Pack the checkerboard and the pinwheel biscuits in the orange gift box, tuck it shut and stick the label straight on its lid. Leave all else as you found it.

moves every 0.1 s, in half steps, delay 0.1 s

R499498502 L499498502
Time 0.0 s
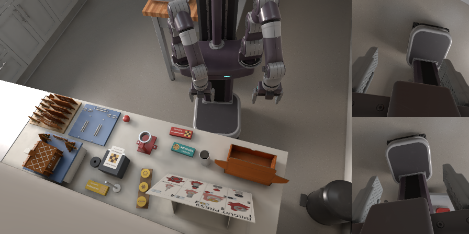C560 R497766418499600500401499511094e480667470 L572757401500600501401500512094e568665462

R499494502 L499494502
R499486502e500486500 L499484502e500486500
R499474502e501472498 L499472502e500472500
R499460502e500462500 L499462502e500462500
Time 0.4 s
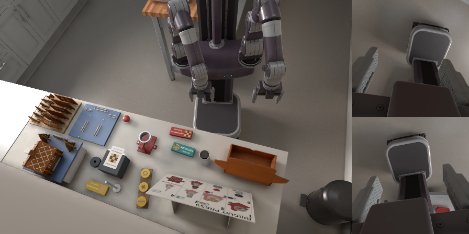C560 R497763418499600500401499511094e480666470 L572754401500600501401500512094e568664462

R499452502e498460504 L499452502e500460504
R499448502e497458505 L499448502e500456504
R499454502e499456502 L499452502e499456502
R499456502e500456500 L498456504e500456500
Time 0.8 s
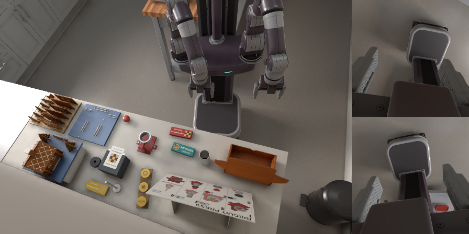C560 R497752418499600500401499511094e480655471 L572743401500600501401500512094e568653462

R499456502e500456500 L499456502e500456500
R501458503e500456500 L499458502e500458500
R501456503e500456500 L499454502e500456500
R499452502e499456502 L501452503e500454500
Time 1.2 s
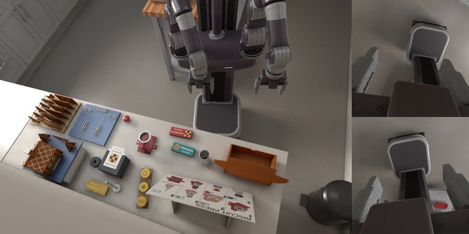C560 R497742418499600500401499511094e480645471 L572733401500600501401500512094e568643462

R499454502e500456500 L501454503e500456500
R499458502e501456498 L499458502e500460500
R499460502e501458498 L499460502e500460500
R499460502e500460500 L499460502e500460500
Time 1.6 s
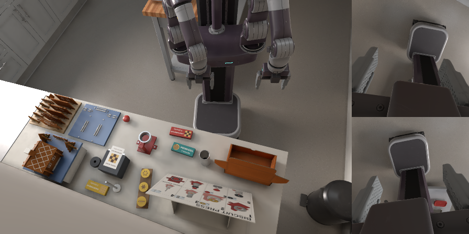C560 R497734418499600500401499511094e480638471 L572725401500600501401500512094e568636462

R499464502e501460498 L499464502e501462498
R499474502e503466495 L499474502e500466496
R499488502e502482496
L499496502
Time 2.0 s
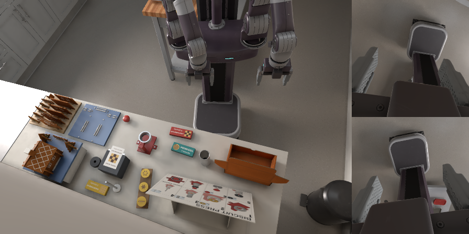C560 R497728417499600500401499511094e480629470 L572719401500600501401500512094e568627461

hold
hold
hold
B501500499
B508500491
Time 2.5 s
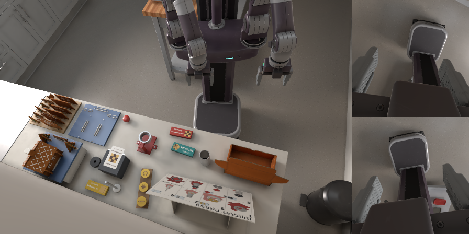C560 R497728417499600500401499511094e480629470 L572719401500600501401500512094e568627461

B522501474
B536501457
B546500446
B548500444
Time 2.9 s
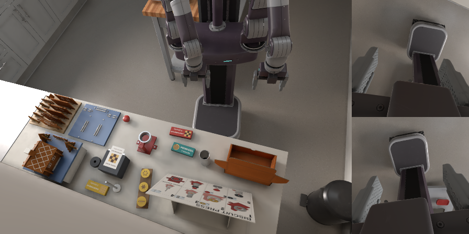C560 R491727413499600499402499518094e477629464 L564718391500600500402500519094e564627450

B542501450
B530501464
B515500482
hold
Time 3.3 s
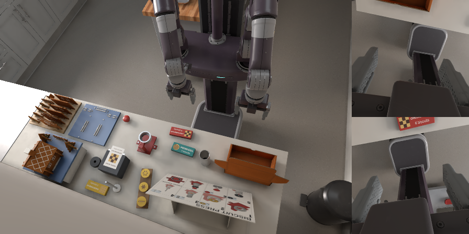C560 R474728397500600501405499533094e470629454 L544720364500600502406500533094e554627427

hold
hold
hold
hold
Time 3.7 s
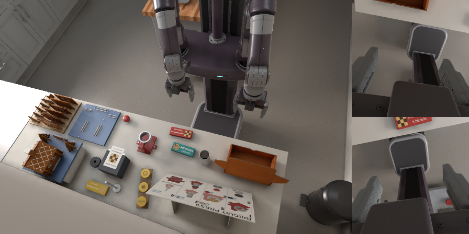C560 R474727399499600500406499533094e469629453 L544718367500600500406500534094e553627425

hold
hold
hold
hold
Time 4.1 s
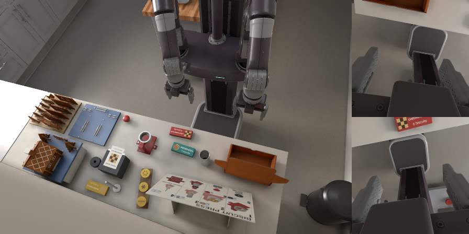C560 R474728398499600501406499533094e469629453 L543719365500600501406500534094e553627425

R493508501500492500500 L487508500500508500500
R486518498500482500495 L471520496500520500495
R478526496500472500500 L459532494500528500500
R475532497500464500497 L450538494500534500494
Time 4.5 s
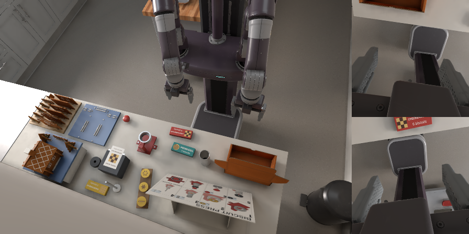C560 R473730398499600501404499527089e469630452 L540721365500600501408500540092e552628424

R472536498500462500500 L445540495500538500500
R472536498498462499497 L444540496499540502497
R472534498497462501500 L444542496499540502500
R473534501499462502497 L447540495499538502497
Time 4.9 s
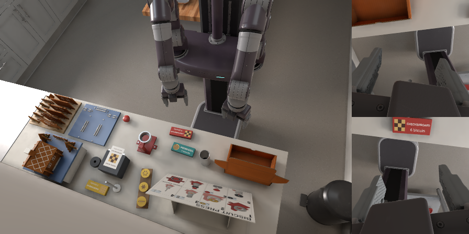C560 R466739397500600500400500496083e467633445 L527731363501600501425500567083e545632415

R474536499499462502500 L445542495499538502500
R472536498500462500497 L445542495499538502497
R473534496500462500500 L445542495499538502500
R474534499497462501497 L445540495499538502497
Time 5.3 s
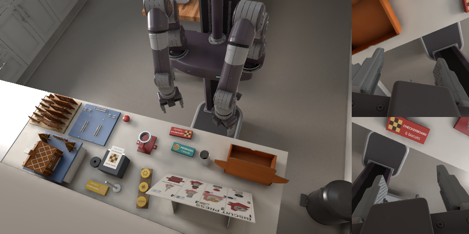C560 R460747396500600501406500467077e464637439 L516741362501600501447499585077e538637407

R474534499497462501500 L445540495497538501500
R474534499500462500497 L447540495497538501497
R474534499500462500500 L447540495499538502500
R474534499499462502497 L445542495500540500497
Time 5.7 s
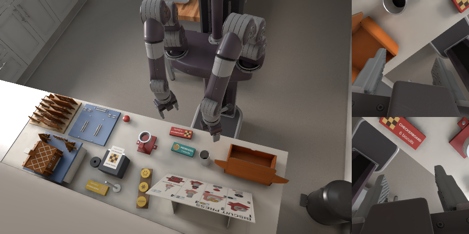C560 R455754395500600500417501444071e461640435 L505749360501600500470500596071e531642403

R475534497499464502500 L445542495499538502500
R475536497499462502497 L445540495499538502497
R474534499497462501500 L448540494499538502500
R474534499498462499497 L448540494499538502496
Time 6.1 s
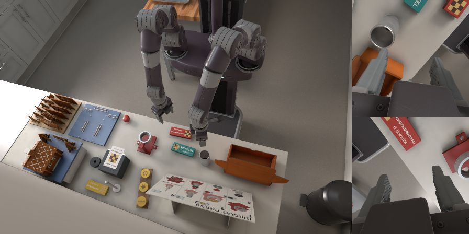C560 R448763394500600501440500420065e456646428 L492760359501600500503499600065e520653397

R474534499500462500500 L445540495499538502500
R475532497499464502500 L448538494499538502500
R479526497499470502500 L458532496499532502500
R485520500499478502500 L469524497499522502500
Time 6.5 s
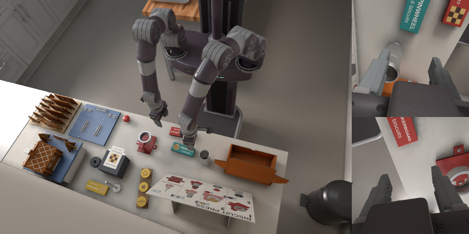C560 R443771393501600500464501407062e451652423 L480769357501600501531499595061e512663394

R493510501499488502500 L485512500499512502500
R501502503500496500497
R504498502500500500497
L502496501
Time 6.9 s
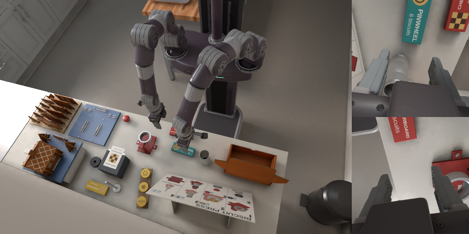C560 R441773393500600500472500404059e450653423 L477772357500600500539500592061e511665394

hold
hold
hold
hold
hold
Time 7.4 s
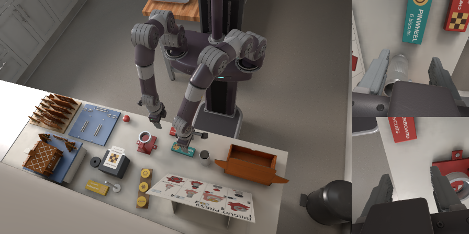C560 R441773393500600500471500404059e450653423 L477771357500600500538500592061e511665394

R503496503 L503496503
hold
R503496503 L504498502
hold
hold
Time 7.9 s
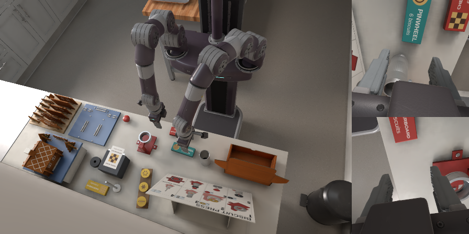C560 R441772393500600500471500404059e450653423 L477771357500600500538500592061e511664394

L490516508
L478534514
L467552520
L461564522
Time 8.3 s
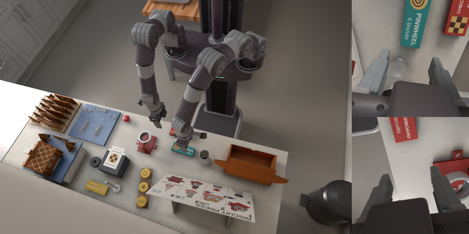C560 R441772393500600500471500404059e450653423 L474776359500600500538500592061e507670394

L467570520
L475568515
L487564509
L497556503499498502500
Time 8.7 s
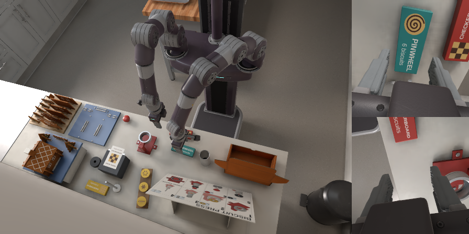C560 R441772393500600500471500404059e450653423 L467790362501600501538499592061e502680394

L502546501
L502534501
L502518501
hold
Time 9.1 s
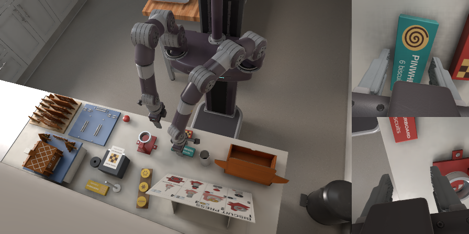C560 R441772393500600500471500404059e450653423 L467801362500600501538499593061e500689392

hold
L503498503500500500497
hold
L502498501500500500497
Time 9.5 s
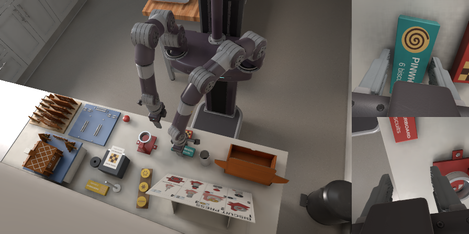C560 R441772393500600500471500404059e450653423 L467802363500600500538500593058e500689392

hold
L502498501500500500497
hold
L502498501500500500497
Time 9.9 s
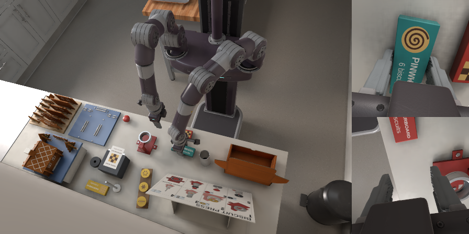C560 R441772393500600500471500404059e450653423 L467802362500600501538499593052e500689392

hold
L502498501499500502497
hold
L501498503500500500497
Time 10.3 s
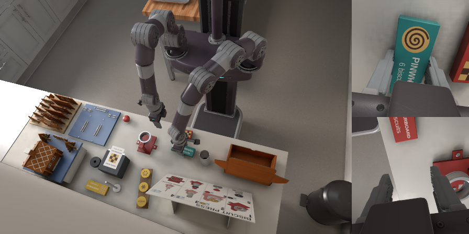C560 R441772393500600500471500404059e450653423 L467801362500600500538500593048e500689392

hold
L502498501498500499497
hold
L504498502500500500497
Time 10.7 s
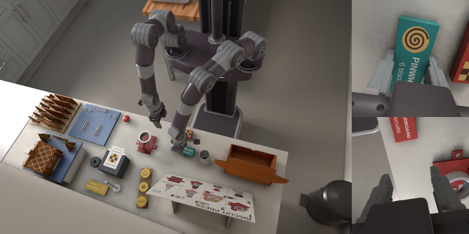C560 R441772393500600500471500404059e450653423 L467801362500600500538500593046e499689393

hold
L502498501
L502494501500500500497
L502472501
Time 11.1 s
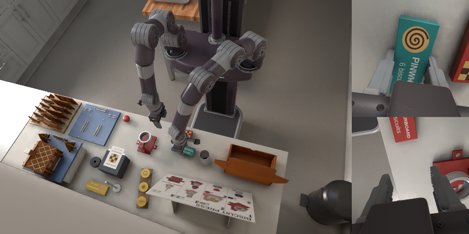C560 R441772393500600500471500404059e450653423 L467801362500600500538500593046e500689393

R506500501 L504446502
R523510497 L513422506
R544522491 L526408510
R565534484 L555418514
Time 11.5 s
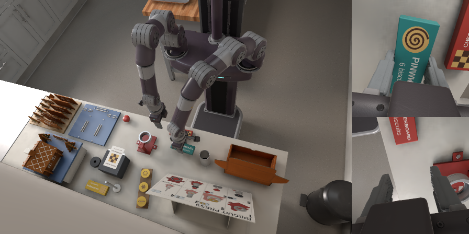C560 R443774393500600500471501404059e452654422 L468791363500600500538500593046e502680394

R580544480 L582438518500498500500
R580550480 L597452523
R569556483 L603458525501498498500
R544564491 L602462527501498498500
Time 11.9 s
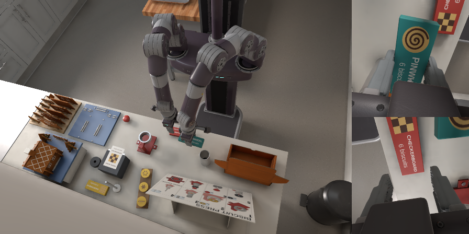C560 R458783389500600501471501404059e461661415 L483777366499600499537501593046e512662397

R518564499 L600464526501498498500
R504554500 L600462526501498498500
R502540501498500499497 L600462526501498498500
R501520503 L602464527501498498500
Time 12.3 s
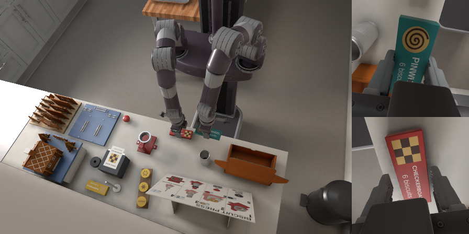C560 R464797387500600501471501404059e465673408 L504768371499600499536501593046e525650401

R499506502498500499497 L600464526502498496500
L583468521
R499498502500500500497 L562476518501498498500
L533488511
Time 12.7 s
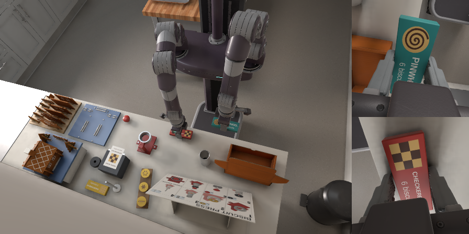C560 R464799387501600500471500404050e464676407 L526760377499600500534500594046e540640407

R499498502499500502497 L512496503
hold
R499498502500500500497
hold
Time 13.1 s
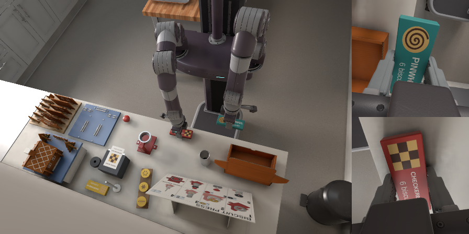C560 R464799387500600500471500404047e464676407 L529759377500600500534500594046e541639407

R501498503500500500497
hold
R500498500500500500497
hold
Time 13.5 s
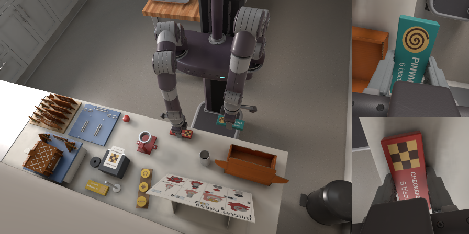C560 R464799388500600500471500404046e465676407 L529759377500600500534500594046e541639407

L498498504
R501498503498500499497
hold
hold
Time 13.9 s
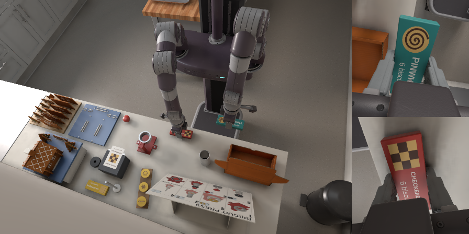C560 R464799387500600500471500404046e464676407 L528759377500600500534500594046e541639408

hold
R499474502
R499444502
R494416508
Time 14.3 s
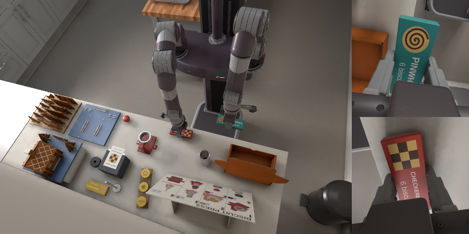C560 R464796387500600500471500404046e464670410 L528759377500600500534500594046e541639408

R487400518
R473402534502502501500
R462412549502504501500 L499498502
R451420559500506500500
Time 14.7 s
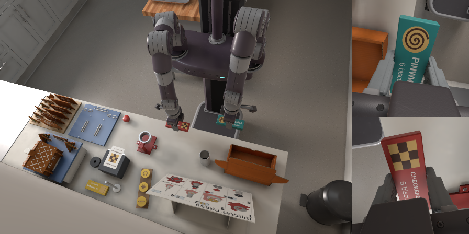C560 R460775392500600500470500405046e461652422 L528759378500600500534500594046e541639407

R448426564500506500500
R457440555502504501500
R469454543
R483476523502502501500
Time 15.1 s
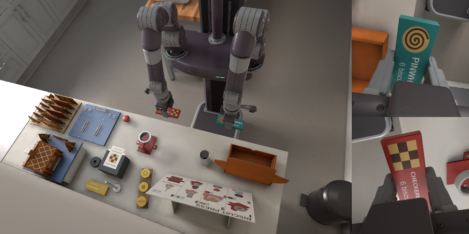C560 R451762403500600499467499406046e457643434 L528759378500600500534500594046e541639407

hold
R499498502
R501498503502500501500
R501498503
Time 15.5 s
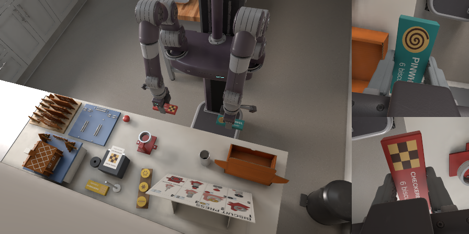C560 R449759406500600500466500406046e457640437 L528759377500600500534500594046e541639407

hold
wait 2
R499498502
hold
R499498502
